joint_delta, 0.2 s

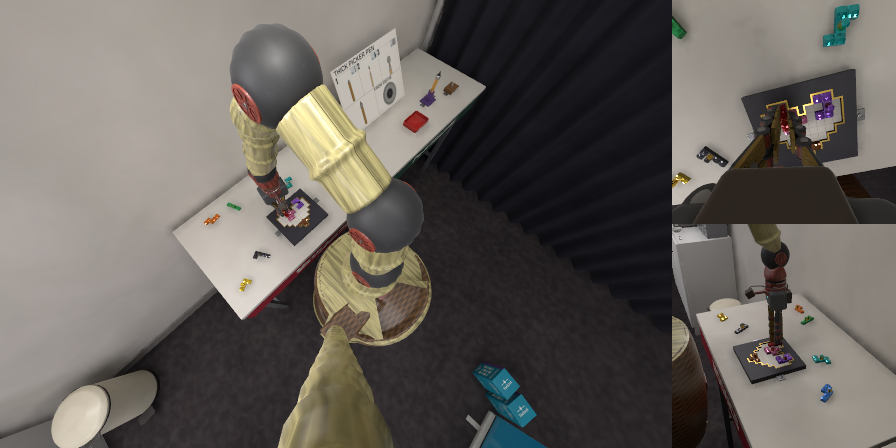R joints -5 8 39 110 1 23 14, 455 40 55, 0 0 -100, -17 -99 0, 11. Torso joints 246. Camera 18 153 892, 27 -25 -93, -69 -73 0

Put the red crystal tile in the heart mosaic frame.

R501501501500500498499489
